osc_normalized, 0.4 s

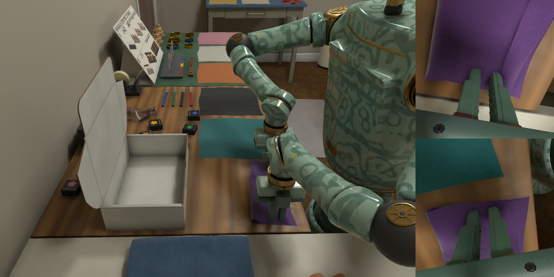R 329 -27 14, -1 0 -100, -99 12 1, 12. L 375 182 14, -2 0 -100, -99 12 2, 12. Base. Camera 617 721 648, -10 -82 -57, -99 12 0

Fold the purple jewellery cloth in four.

[-0.029, 0.005, -0.001, -0.001, -0.006, 0.002, 0.71, -0.025, 0.002, 0.000, 0.000, -0.006, 0.000, 0.71, 0.000, 0.000, 0.000]
